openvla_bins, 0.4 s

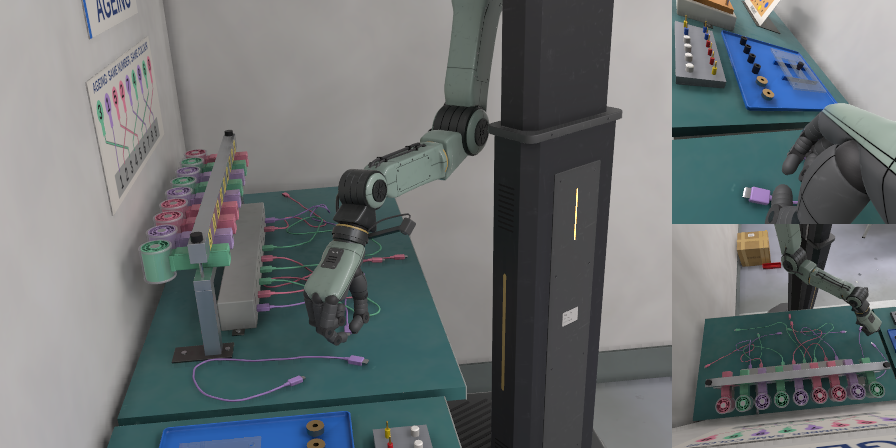R 21 197 1271, 17 94 30, -65 34 -69, 5, tips 22 38 129, 24 73 131, 8 52 89, -13 49 80. Base. Camera 713, -7 -92 -38

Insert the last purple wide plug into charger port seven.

122 129 129 111 90 90 9 128 128 128 128 128 129 128 129 128 128 127 128 128 128 128
